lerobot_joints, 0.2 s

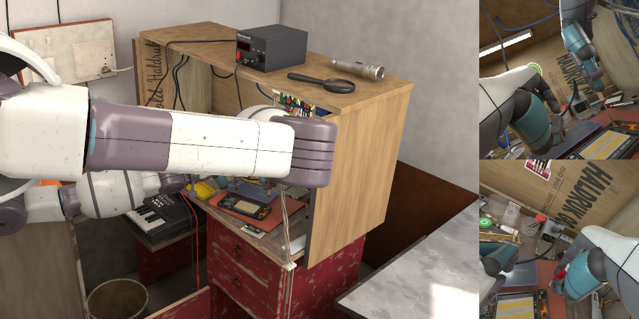R joints 94 25 -104 88 35 -65 95, 800 0 862, 7 4 -100, 98 -16 6, 0, tips 21 44 153, 25 70 155, 9 56 79. L joints 25 15 -20 92 -18 -11 42, 793 100 830, 71 -25 -65, -66 5 -75, 0, tips 24 -45 133, 27 -72 135, 9 -54 93. Torso joints 524. Base. Camera -74 -853 1592, 58 66 -47, 76 -65 3
{"right_j1.pos": 93.6, "right_j2.pos": 24.6, "right_j3.pos": -104.0, "right_j4.pos": 88.5, "right_j5.pos": 34.5, "right_j6.pos": -64.7, "right_j7.pos": 95.0, "right_grip.pos": 0, "right_thumb_x.pos": 21.4, "right_thumb_y.pos": 43.9, "right_thumb_z.pos": 152.8, "right_index_x.pos": 24.6, "right_index_y.pos": 70.0, "right_index_z.pos": 154.9, "right_middle_x.pos": 8.8, "right_middle_y.pos": 55.7, "right_middle_z.pos": 78.7, "left_j1.pos": 25.1, "left_j2.pos": 14.8, "left_j3.pos": -19.8, "left_j4.pos": 91.9, "left_j5.pos": -18.2, "left_j6.pos": -11.4, "left_j7.pos": 42.5, "left_grip.pos": 0, "left_thumb_x.pos": 24.1, "left_thumb_y.pos": -45.0, "left_thumb_z.pos": 133.3, "left_index_x.pos": 26.9, "left_index_y.pos": -71.7, "left_index_z.pos": 135.5, "left_middle_x.pos": 8.6, "left_middle_y.pos": -54.3, "left_middle_z.pos": 92.9, "t1.pos": 524.3, "forward.pos": 0.0, "left.pos": 0.0, "turn_left.pos": 0.0}

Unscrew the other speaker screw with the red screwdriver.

{"right_j1.pos": 90.9, "right_j2.pos": 17.3, "right_j3.pos": -100.2, "right_j4.pos": 82.3, "right_j5.pos": 36.9, "right_j6.pos": -86.4, "right_j7.pos": 114.0, "right_grip.pos": 0, "right_thumb_x.pos": 23.2, "right_thumb_y.pos": 56.9, "right_thumb_z.pos": 148.8, "right_index_x.pos": 26.3, "right_index_y.pos": 55.8, "right_index_z.pos": 150.0, "right_middle_x.pos": 8.8, "right_middle_y.pos": 55.7, "right_middle_z.pos": 78.7, "left_j1.pos": 25.0, "left_j2.pos": 14.7, "left_j3.pos": -19.8, "left_j4.pos": 91.9, "left_j5.pos": -18.2, "left_j6.pos": -11.3, "left_j7.pos": 42.5, "left_grip.pos": 0, "left_thumb_x.pos": 23.7, "left_thumb_y.pos": -44.6, "left_thumb_z.pos": 133.5, "left_index_x.pos": 26.7, "left_index_y.pos": -71.9, "left_index_z.pos": 135.6, "left_middle_x.pos": 8.3, "left_middle_y.pos": -54.4, "left_middle_z.pos": 92.4, "t1.pos": 524.4, "forward.pos": -0.1, "left.pos": 0.0, "turn_left.pos": 0.0}
